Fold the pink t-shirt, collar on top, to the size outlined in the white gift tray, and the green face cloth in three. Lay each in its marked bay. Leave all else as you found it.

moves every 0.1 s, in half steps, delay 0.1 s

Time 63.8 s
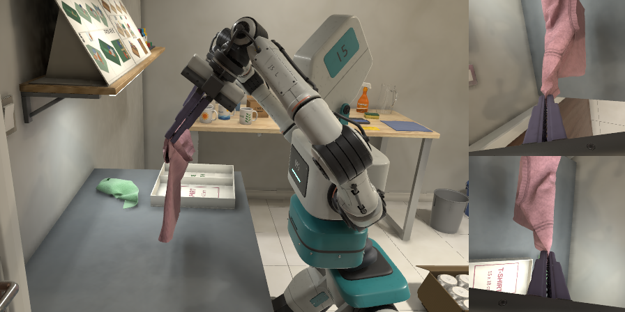C519 R463569539450586487414450502003e515549611 L467560457442582498581558504003e548549415

R500476518512502509500 L497512495
R499480514511500506500 L497510495500500498500
R498484510509500504500 L497510495
R499490506505500503500
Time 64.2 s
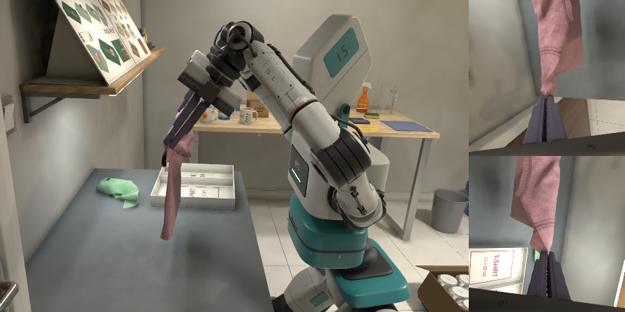C519 R462564542445584496416445497003e518545608 L466562456444583498583556503003e547551414

L498504500
R502498502
L500500500
hold
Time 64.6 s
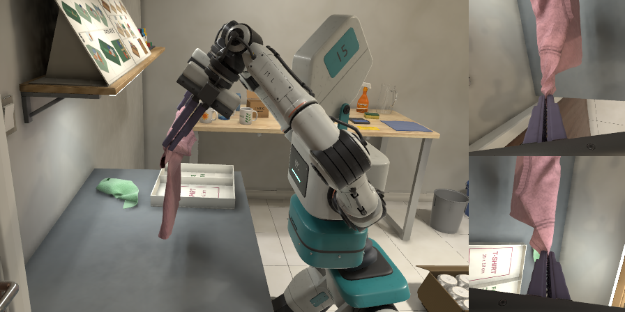C519 R462563543444583497417444497003e518544608 L466563456444583498583556503003e547551414

hold
hold
hold
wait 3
R496500499 L496500499
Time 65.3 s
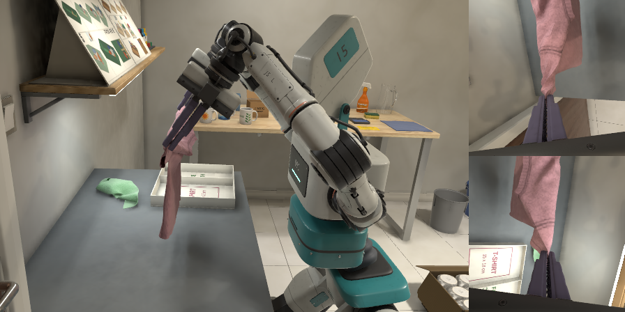C519 R462563543444583497417444497003e518544608 L466563456444583498583556503003e547551414

R492500500502500502500 L492502498
R486502499501500504500e503498503 L486504499499500504500
R480504500501500506500 L480504500501500506500
R471504500500500510500 L474504498500500508500
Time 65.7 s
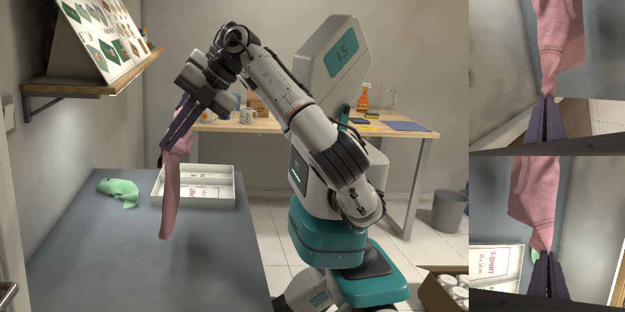C519 R460564543443582498418443496003e518544608 L464564455442582497582558503003e546551414

R463508500499500512500 L466506499500500510500
R457512499499500514500 L458512497499500514500
R453514498499500514500 L451514498500500516500
R451516498499500516500 L451518498500500516500e496514491
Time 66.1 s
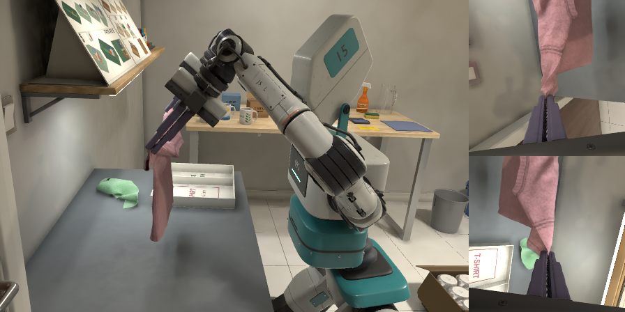C519 R452566543435576497424435497003e517546609 L456566455435576497576565503003e545554413

R449520499500500516500 L449520497499500516500e498514491
R451522499500500518500 L451522498498500518500
R453524498499498516500 L451524498500500516500
R453526498499498514500e492514508 L453524498501500515500
